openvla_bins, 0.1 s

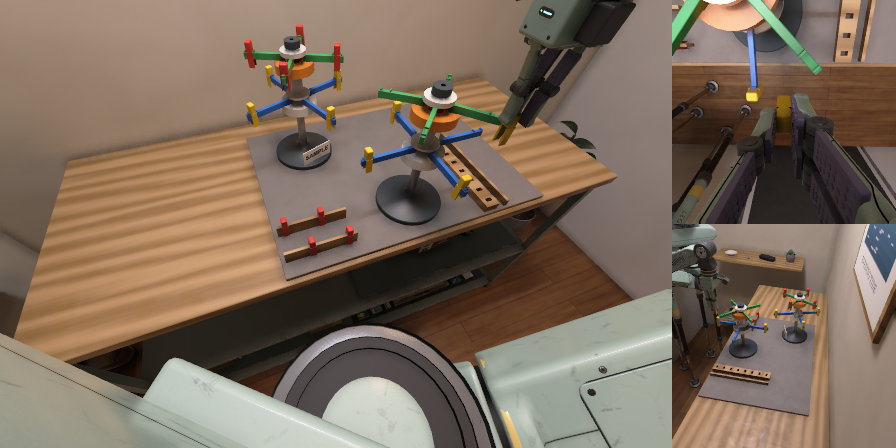R 263 -165 400, -2 60 80, 94 -27 22, 12. Base. Camera 537, 0 -59 -81

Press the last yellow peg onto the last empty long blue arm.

141 120 136 128 128 128 0 128 128 128
